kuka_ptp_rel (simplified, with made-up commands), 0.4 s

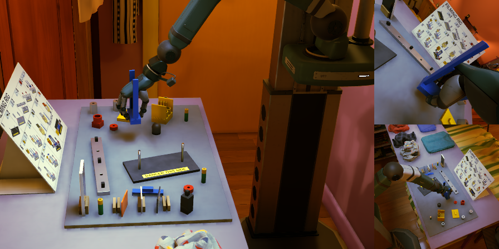R joints 88 50 97 -4 -6, 98 -623 101, -7 -1 -100, 13 -99 0, 29, tips 16 24 124, 24 68 126, 6 68 125. Torso joints 715. Base. Camera 1675 -648 885, -88 11 -46, 11 99 4

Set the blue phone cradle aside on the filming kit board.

PTP_REL {A1 -0.78, A2 8.13, A3 -6.77, A4 -1.03, A5 -1.35}
GRIP(13.9)
